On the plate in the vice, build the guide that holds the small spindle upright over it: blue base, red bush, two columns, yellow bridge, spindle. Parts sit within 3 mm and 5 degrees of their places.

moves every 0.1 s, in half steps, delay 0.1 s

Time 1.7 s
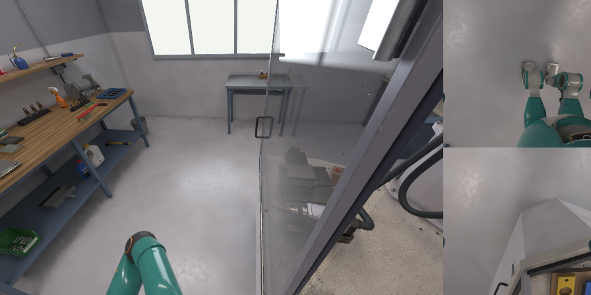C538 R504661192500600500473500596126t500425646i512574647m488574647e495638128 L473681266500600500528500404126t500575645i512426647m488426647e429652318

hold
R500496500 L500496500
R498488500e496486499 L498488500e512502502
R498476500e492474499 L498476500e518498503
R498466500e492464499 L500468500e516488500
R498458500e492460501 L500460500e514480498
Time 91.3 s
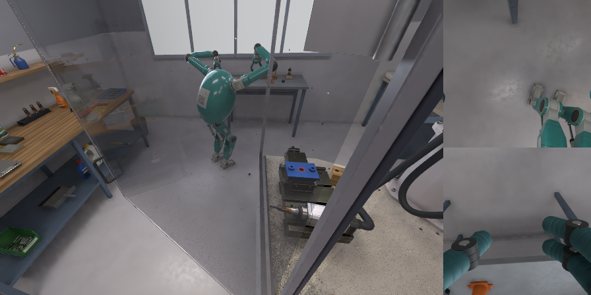C538 R582649769502598519401499517045t500468646i512530647m488531647e606620694 L479672836512598517582500443126t500575645i512426647m488426647e398621817

R500546500e516560514 L502546502498500502500e509524481
R500544500e514558512 L502550502e510536497
R500536500e510552512 L504550503497500504500e512536504
R498538500e510550512 L504552503497500506500e515536508
R498540500e508552511 L504552503495500505500e515538510
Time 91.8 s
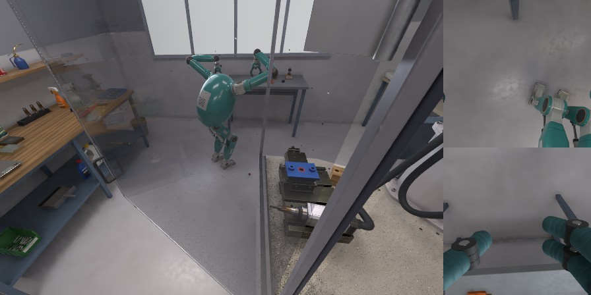C538 R582662768502598519401499517045t500468646i512530647m488531647e611636698 L479687837509598516582501443126t500575645i512426647m488426647e401626812

R500538500e508552511 L504550503495500505500e513538510
R500542500e508554511 L504554503495500505500e513538510
R500544500e509554509 L502556502e511540510
R500540500e509550509 L502550502497500504500e509536509
R500538500e507546509 L502544502497500504500e511532508
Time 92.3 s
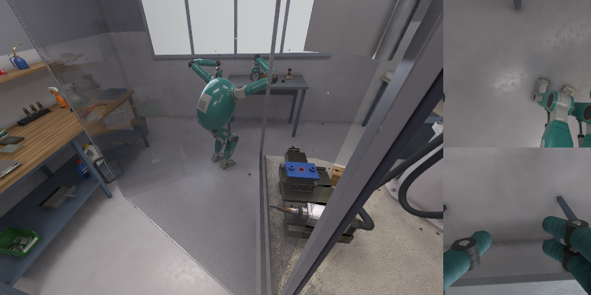C538 R582673768502598519401499517045t500468646i512530647m488531647e613651701 L480702837505599512582503443126t500575645i512426647m488426647e404637815

R500538500e507544507 L504542503497500504500e511532508
R500536500e507544507 L504542503497500504500e511534508
R500542500e507548509 L504548503497500504500e511536510
R500542500e507548509 L504548503497500504500e511536510
R500540500e507548509 L504548503497500504500e511536510
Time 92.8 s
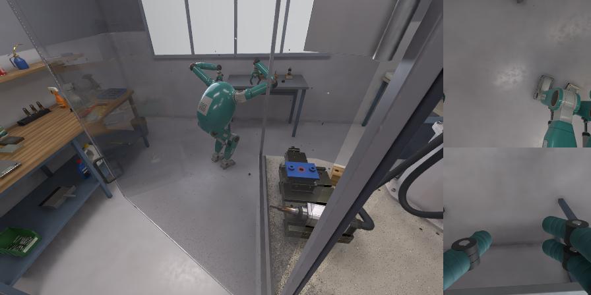C538 R582683768502598519401499517045t500468646i512530647m488531647e615663704 L481713838501600510582504443126t500575645i512426647m488426647e407646817

R500538500e507546509 L504546503497500504500e511536508
R500544500e509550509 L504550503495500503500e513538510
R500544500e509550509 L503550505495500503500e513538510
R500540500e508548511 L505548505497500504500e513538510
R500542500e508548511 L506550503497500504500e514540512
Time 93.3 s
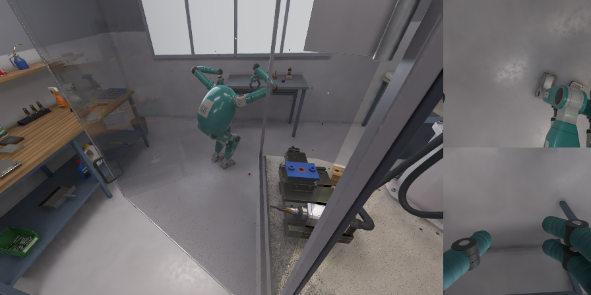C538 R582696768502598519401499517045t500468646i512530647m488531647e617676706 L482728839498600506582505443126t500575645i512426647m488426647e411656820

R500542500e508548511 L506552503497500504500e514540512
R500544502e510550512 L505554505497500504500e516540512
R500542500e510548512 L505552505497500504500e516540512
R502540500e508546511 L505550505497500504500e514540512
R502536500e508544511 L505548505497500504500e515540510
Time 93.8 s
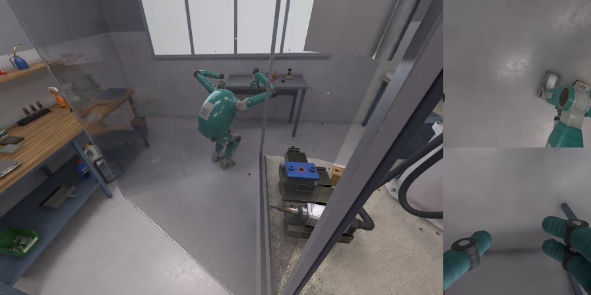C538 R582707768502598519401499517045t500468646i512530647m488531647e619690709 L483742840494600503582507443126t500575645i512426647m488426647e415667823

R500538500e508544511 L505550505497500504500e516540512
R500538500e509540509 L507550505497500504500e516540512
R500538500e509538507 L507552505497500504500e518540513
R500540500e509540507 L505554505495500505500e518542513
R500542500e509542507 L507556505e518546515
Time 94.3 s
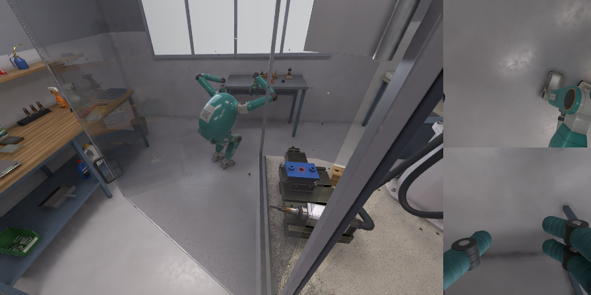C538 R582716769502598519401499517045t500468646i512530647m488531647e622701712 L485754841491600501581508443126t500575645i512426647m488426647e419678826

R500542500e509542507 L507554505497500504500e518544515
R500536500e509538507 L505550505497500504500e516542512
R500538500e509536507 L507550505497500504500e516542512
R500538500e509538507 L507550505497500504500e516542512
R500538500502500500500e509538507 L507550505497500504500e516542512
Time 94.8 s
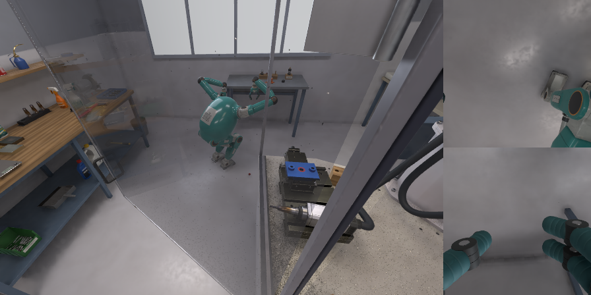C538 R582727769502598519401499517045t500468646i512530647m488531647e624712714 L486769842487599498581510442126t500575645i512426647m488426647e424690830

R498536498e509538507 L505548505497500504500e515540510
R498534498e507534509 L505542505e511540506
R498530500500500498500e505530511 L505534505498500502500e508538501
R498524500e505524511 L504524503e506532499
R498516498e503518507 L502518502e504520501
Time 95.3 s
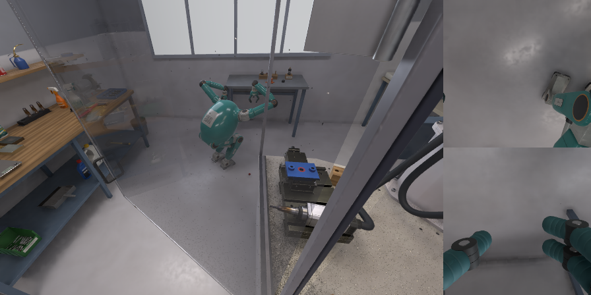C538 R582737768503598520401500517045t500468646i512530647m488531647e626721717 L488782844484599496581510442126t500575645i512426647m488426647e427701832

R500510498 L502510502e504510503
R500506500 L500506500
hold
hold
hold
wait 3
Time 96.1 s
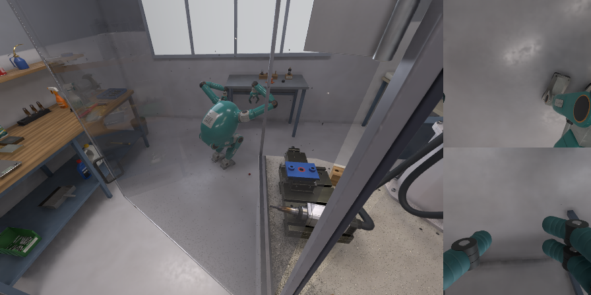C538 R582739768503598520401500517045t500468646i512530647m488531647e627724717 L488783844484599496581511442126t500575645i512426647m488426647e428704832

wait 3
R504522488496500501500t500502500i500499500m500498500e506500473
R510548475492500503500e510500441
R517572464489502505500e510502419
R522588457487502506500e510516415
R523594451485502508500e510536429
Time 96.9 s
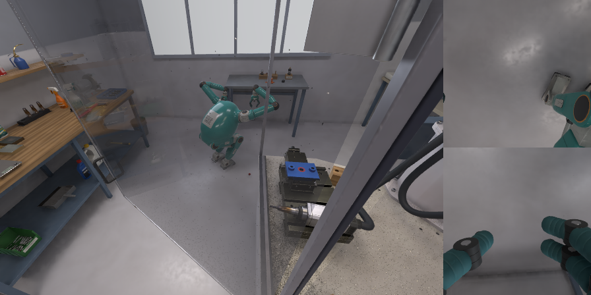C538 R584751762501599513402499517042t500470646i512529647m488529647e628724707 L488784844484599496581510442126t500575645i512426647m488426647e428704832

R521596450485502508500e509546437
R523596451485502508500e505546438
R523596451483502508500e503540440
R521596450483500506500
R521596450485500506500
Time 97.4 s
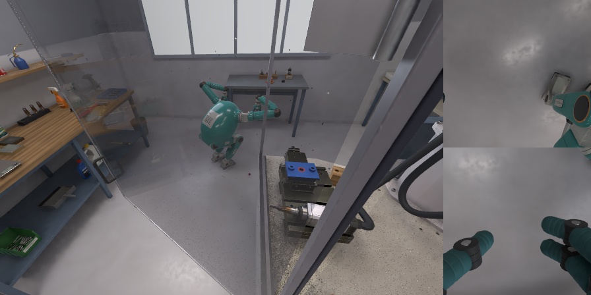C538 R589775750495600500402495520042t500470646i512529647m488529647e630735688 L488783844484599496581510442126t500575645i512426647m488426647e428704832

R521596452485502506500
R519596450485502506500
R515596450485502508500
R513596449485502508500
R509596449483502506500
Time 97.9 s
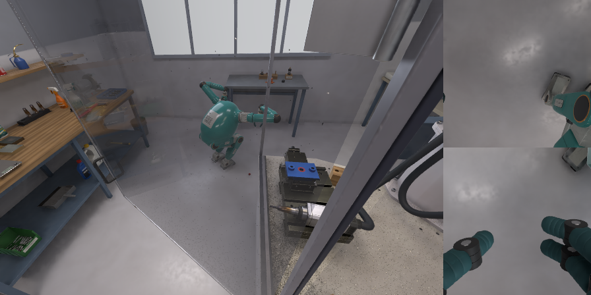C538 R594801735488598485403491522042t500470646i512529647m488529647e628744675 L488783844484599496581510442126t500575645i512426647m488426647e428704832

R505596448483502506500
R503596448485502506500
R500596445485502506500
R495596447485502506500
R491594446485502508500
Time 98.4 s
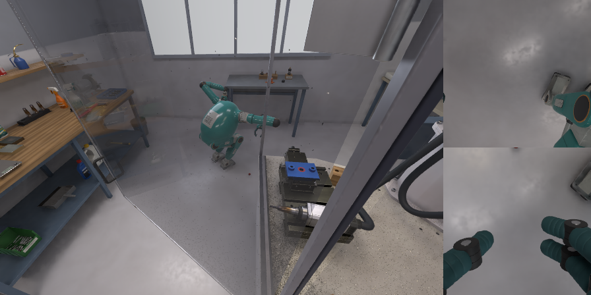C538 R595831719480593469404488525042t500470646i512529647m488529647e626753669 L488783844484599496581510442126t500575645i512426647m488426647e428704832

R488594444485502508500
R486594445485500508500e497542506
R482592445485500508500
R478590444485502508500
R474592444485502508500
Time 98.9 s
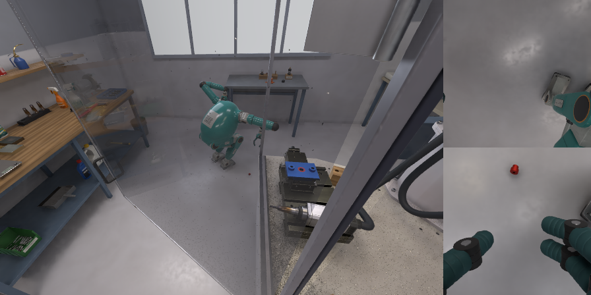C538 R591856703472585456405484529042t500470646i512529647m488529647e625765669 L488783844484599496581510442126t500575645i512426647m488426647e428704832

R471590445487502508500
R467588445487502508500
R466588443485502508500
R464588442485502508500
R463588444485500508500
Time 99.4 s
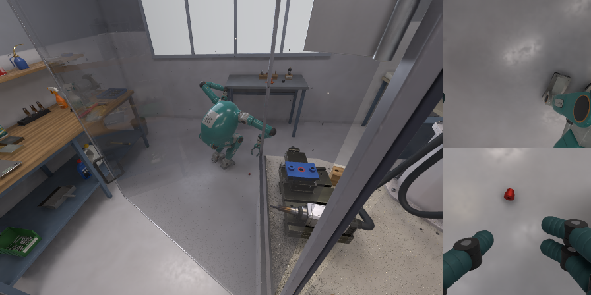C538 R584878689465576446407481533042t500470646i512529647m488529647e621782670 L488783844484599496581510442126t500575645i512426647m488426647e428704832

R463588444485500508500e471566518
R465588445487502508500e467566520
R465586445487502508500e459568518
R465584445487502508500e453570520
R472570456489500507500
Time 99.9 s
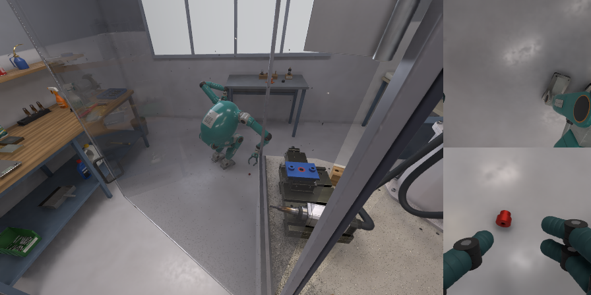C538 R573904671457563435410478538042t500470646i512529647m488529647e612801675 L488783844484599496581511442126t500575645i512426647m488426647e428703832

R478552467492500503500
R488528482496500501500
hold
hold
hold
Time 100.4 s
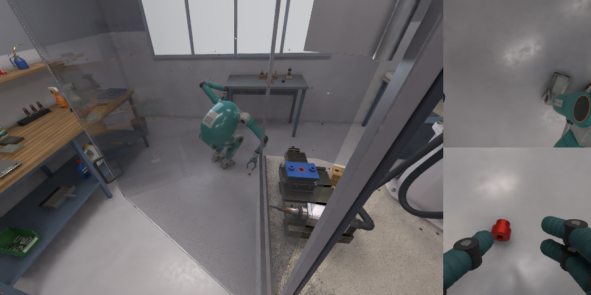C538 R569914665455558432411477539042t500470646i512529647m488529647e604811678 L488783844484599496581511442126t500575645i512426647m488426647e428703832

R499514482
R497528465500502500500
R495534461500504500500
R496534469
R497532479
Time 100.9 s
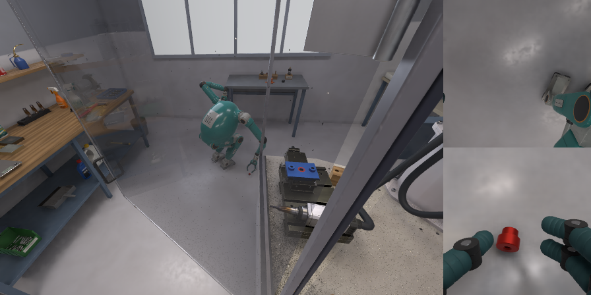C538 R568919659454558433412477541042t500470646i512529647m488529647e600814677 L488783844484599496581511442126t500575645i512426647m488426647e428703832

R495530489
R497528493
R497524495
R496516497
hold
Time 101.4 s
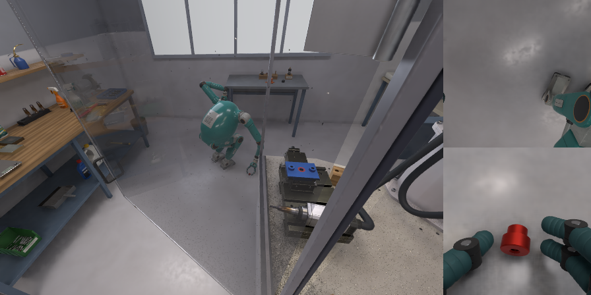C538 R567927656454558433412477541042t500470646i512529647m488529647e593820680 L488783844484599496581511442126t500575645i512426647m488426647e428703832

hold
R504498501
R508498501t500499500
hold
hold
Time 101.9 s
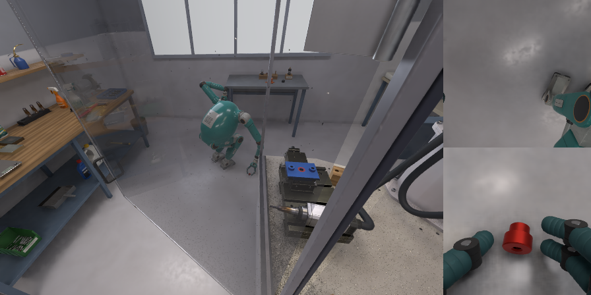C538 R568927656454558433412477541042t500470646i512529647m488529647e593820680 L488783844484599496581511442126t500575645i512426647m488426647e428703832

hold
Rt500509500i500491500m500494500
Rt500511500i500489500
Rt500506500i500494500m500494500
Rt500505500i500495500m500494500
Rt500503499i500498499m500497499
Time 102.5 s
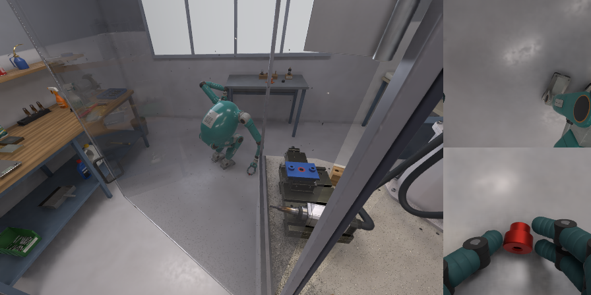C538 R568927656454558433412477541026t500478646i512521647m488523647e593820680 L488783844484599496581511442126t500575645i512426647m488426647e428703832

Rt500506498i500495498m500496498
Rt500506498i500495499m500496499
Rm500496499
hold
Rm500495499
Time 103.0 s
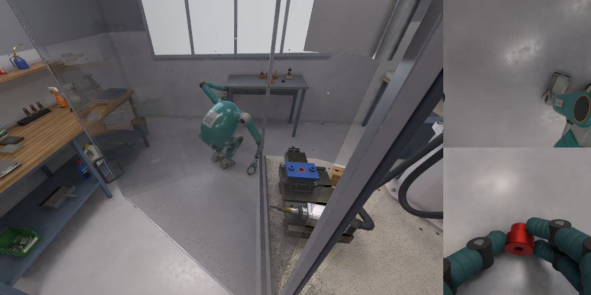C538 R568927656454558433412477541018t500482645i512515646m488521647e593820680 L488783844484599496581511442126t500575645i512426647m488426647e428703832

hold
R500498500
R500492500
R500488498503502496500t500503500
R500486498511502492500t500502500m500496499
R499488496518500488500m500497499
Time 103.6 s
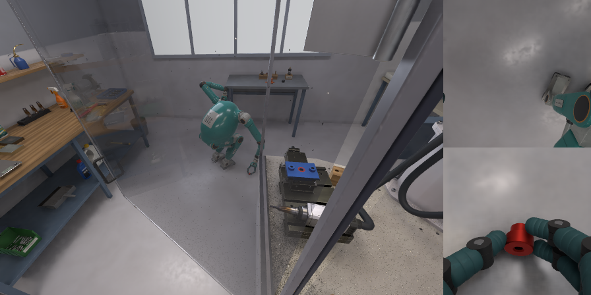C538 R568925656455560434411478541018t500482645i512515646m488520647e595819678 L488783844484599496581511442126t500575645i512426647m488426647e428703832

R499492496524500485500t500502499i500501500
R496494497527500482500t500501499m500498499e527458455
R498496498527500482500t500501500i500502501
R496498497529502482500t500501500
R497498495529502482500t500502499i500501500m500497499
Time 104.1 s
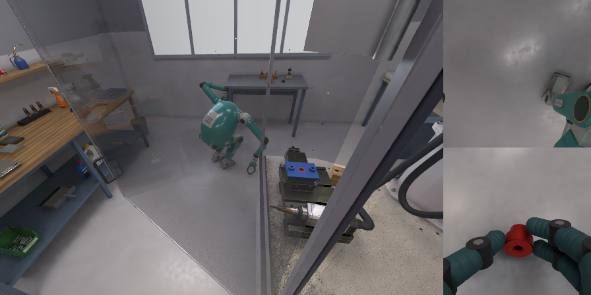C538 R568924655466580450408483536020t500481645i512516646m488520646e602808667 L488784844484599496581511442126t500575645i512426647m488426647e428704832

R496498497529500482500i500499499
R496498497529500482500
R497498495529502482500t500503500i500499500
R499500496527502482500t500504499i500498500m500495499
R499500496527500482500t500505499
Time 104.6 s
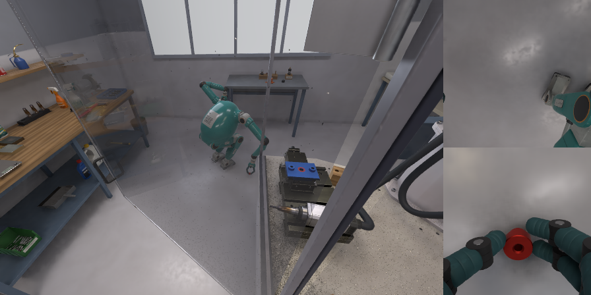C538 R567924655481595474406491533019t500482645i512516646m488520646e600800653 L488783844484599496581510442126t500575645i512426647m488426647e428704832

R497500495529500482500t500504499i500499500m500496499
R497500495529500480500t500502499i500501500m500497499
R499500496529500480500
R499502496529500480500t500501500
R499502496527500480500t500501500i500501501m500498500
